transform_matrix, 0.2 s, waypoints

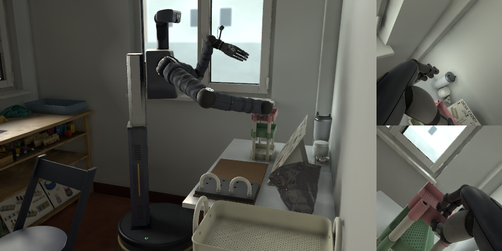R 581 -243 255, 24 55 -80, 21 77 60, 4, tips 18 41 122, 21 62 124, 3 60 122, -10 40 66, -21 39 60. L 540 115 583, 38 -86 -33, -84 -47 25, 96, tips 15 12 123, 21 -106 124, 4 -106 125, -13 -107 122, -28 -104 102. Base. Camera -30 -2039 690, 11 96 -25, 99 -11 0
right matrix: -0.946 0.212 0.243 0.581 0.315 0.771 0.553 -0.243 -0.070 0.601 -0.797 0.255; gripper: 0.004; thumb: 0.018 0.041 0.122; index: 0.021 0.062 0.124; middle: 0.003 0.060 0.122; ring: -0.010 0.040 0.066; little: -0.021 0.039 0.060
left matrix: 0.374 -0.845 0.383 0.540 -0.180 -0.471 -0.864 0.115 0.910 0.254 -0.328 0.583; gripper: 0.096; thumb: 0.015 0.012 0.123; index: 0.021 -0.106 0.124; middle: 0.004 -0.106 0.125; ring: -0.013 -0.107 0.122; little: -0.028 -0.104 0.102
base: 0.000 0.000 0.000

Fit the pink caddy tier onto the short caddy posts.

right matrix: -0.946 0.211 0.244 0.580 0.315 0.770 0.555 -0.243 -0.071 0.603 -0.795 0.263; gripper: 0.016; thumb: 0.017 0.031 0.123; index: 0.022 0.068 0.124; middle: 0.004 0.067 0.123
left matrix: 0.373 -0.845 0.383 0.539 -0.179 -0.471 -0.864 0.116 0.910 0.253 -0.327 0.584
